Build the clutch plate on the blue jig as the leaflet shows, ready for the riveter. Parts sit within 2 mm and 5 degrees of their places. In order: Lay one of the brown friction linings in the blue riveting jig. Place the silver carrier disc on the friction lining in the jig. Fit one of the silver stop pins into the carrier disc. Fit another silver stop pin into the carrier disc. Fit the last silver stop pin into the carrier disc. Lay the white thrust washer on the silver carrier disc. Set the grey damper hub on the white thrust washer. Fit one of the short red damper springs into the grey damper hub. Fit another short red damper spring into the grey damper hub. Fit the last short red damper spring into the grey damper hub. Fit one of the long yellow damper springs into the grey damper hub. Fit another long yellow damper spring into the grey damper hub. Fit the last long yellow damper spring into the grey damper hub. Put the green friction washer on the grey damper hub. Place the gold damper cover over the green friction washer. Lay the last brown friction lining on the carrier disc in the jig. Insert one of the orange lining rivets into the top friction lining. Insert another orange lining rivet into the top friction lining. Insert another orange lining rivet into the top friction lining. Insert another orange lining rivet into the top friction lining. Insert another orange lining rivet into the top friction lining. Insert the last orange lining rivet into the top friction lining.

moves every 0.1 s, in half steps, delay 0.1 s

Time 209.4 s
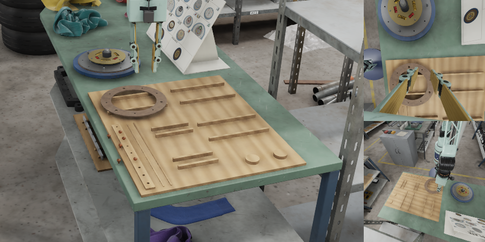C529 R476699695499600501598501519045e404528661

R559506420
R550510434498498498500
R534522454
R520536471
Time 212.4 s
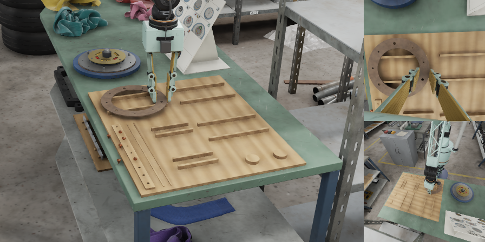C529 R489716678500600500598500520034e419540653

R500486500
R500470502500502500500
R493446505500506500500
R489434512500510500500
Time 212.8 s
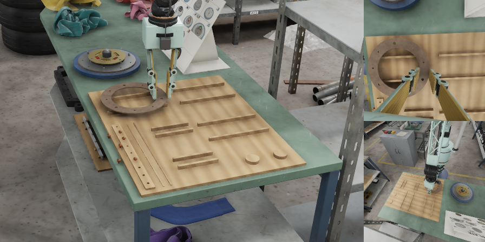C529 R489712678500600500598499519034e418538652

R482440521500516500500
R474460529500524502500
R466482536500530502500
R459490541500534500500
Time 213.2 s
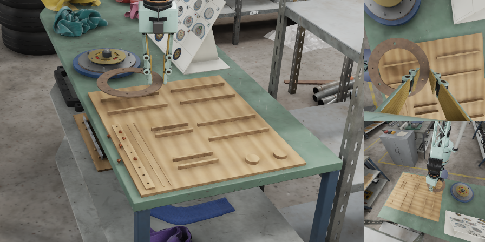C529 R485702683502600500600498505034e410531653

R458492547498536498500
R458492547498538500500
R458492547500538500500
R458494547500538500500
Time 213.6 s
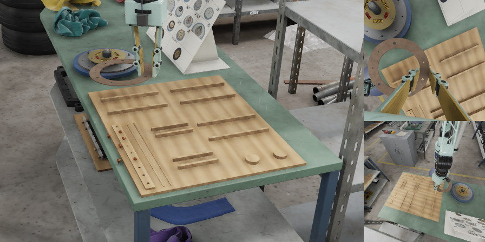C529 R475700693504600499597496474034e402527661

R456492546500536500500
R458492547500536500500
R459492545500538500500
R459494545500538500500
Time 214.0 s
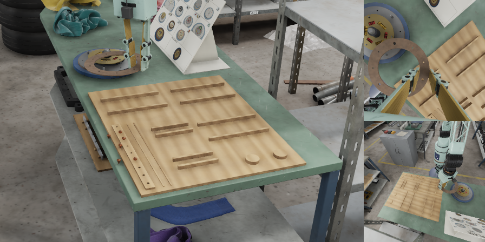C529 R468699702505600497588494452034e398525665

R456494546500538500500
R458494547498538500500
R458494547498538502500
R458494547498536502500
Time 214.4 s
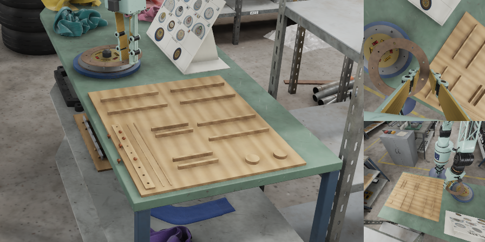C529 R459698711506600495571492430034e392523672

R458492547500536500500
R458492547500538500500
R457494544500538500500
R459494545498536502500
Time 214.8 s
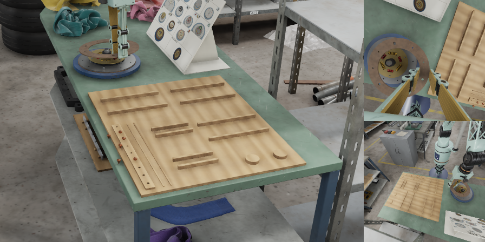C529 R450696721505600492549490413034e386523679

R463498542500532502500
R471506533500526502500
R479528522502518502500
R487544516502512502500
